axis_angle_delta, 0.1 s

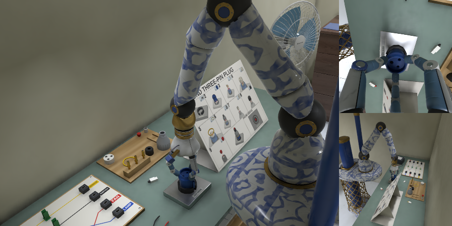R 365 102 89, -1 2 -100, 92 -38 -1, 42, tips 0 -27 146, 26 15 146, -25 14 146. Base. Camera -148 714 795, 58 -63 -51, -76 -64 -8

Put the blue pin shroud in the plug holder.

position: 0.0 0.0 -0.7; rotation: 0.56 -0.83 0.07 0.1; gripper: 2.7; thumb: 0.0 1.5 -0.6; index: -1.9 -1.3 -0.9; middle: 1.8 -1.1 -0.8
base: 0.0 0.0 0.0
